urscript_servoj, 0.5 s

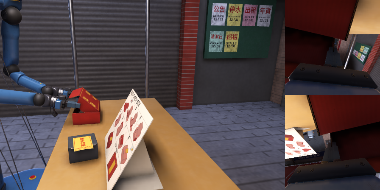R joints -34 -16 90 -94 -36 106, 487 -100 121, 98 -5 -20, 6 100 4, 2. L joints -29 -18 91 -97 -30 107, 489 118 121, 98 3 -20, -4 100 -5, 2. Torso joints 766. Base. Camera 637 -1332 502, 19 95 -26, 98 -19 1
servoj([-0.5888, -0.2868, 1.5652, -1.6380, -0.6226, 1.8428]) # right
rq_move(250) # right
servoj([-0.5021, -0.3113, 1.5831, -1.6950, -0.5257, 1.8747]) # left
rq_move(250) # left
set_torso([0.766])
set_base([0.000, 0.000, 0.0000])

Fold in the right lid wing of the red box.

servoj([-0.5985, -0.2754, 1.5085, -1.7648, -0.6503, 1.9824]) # right
rq_move(254) # right
servoj([-0.5137, -0.2991, 1.5270, -1.8257, -0.5630, 2.0183]) # left
rq_move(255) # left
set_base([0.000, 0.000, -0.0002])
